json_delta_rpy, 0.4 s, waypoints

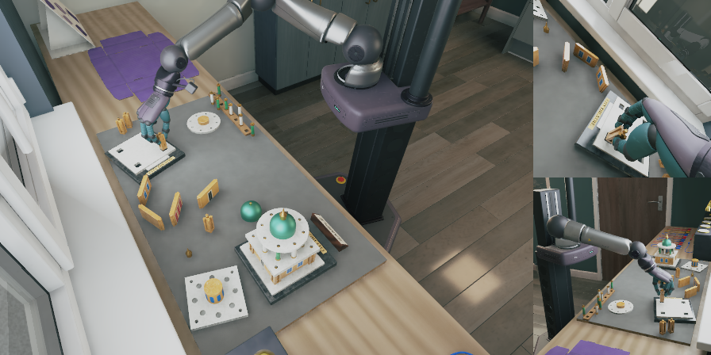R 692 -4 82, 1 1 -100, 84 54 1, 13, tips 15 32 124, 24 60 125, 6 61 125, -10 43 56, -22 42 51. Base. Camera 603 901 798, -18 -66 -73, -96 27 -1

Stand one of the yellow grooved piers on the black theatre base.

{"arm": {"position": {"x": -0.1, "y": 0.1, "z": -11.4}, "rotation": {"roll": 0.2, "pitch": -0.1, "yaw": 0.0}, "grip": 0.00, "thumb": {"thumb_x": 1.0, "thumb_y": 9.9, "thumb_z": -2.9}, "index": {"index_x": -0.9, "index_y": -5.5, "index_z": -1.8}, "middle": {"middle_x": -0.4, "middle_y": -4.4, "middle_z": -1.7}, "ring": {"ring_x": -0.3, "ring_y": -0.6, "ring_z": 0.3}, "little": {"little_x": 0.6, "little_y": -0.4, "little_z": 0.3}}}
